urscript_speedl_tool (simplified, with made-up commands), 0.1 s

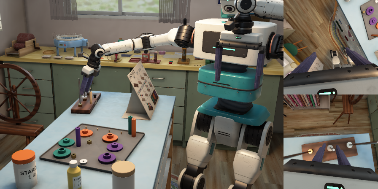R -322 585 1778, -35 93 14, 37 0 93, 44. L 330 318 1093, 0 100 0, -81 0 59, 128. Base. Camera 1419, 0 32 95, 100 -1 0

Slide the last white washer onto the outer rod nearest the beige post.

right: speedl(in_tool([0.082, 0.001, -0.206, 0.00, 0.00, 0.00]), a=5)
right: rq_move(168)
left: speedl(in_tool([0.000, 0.000, 0.000, 0.00, 0.00, 0.00]), a=5)
left: rq_move(0)
set_base([0.000, 0.000, 0.00])
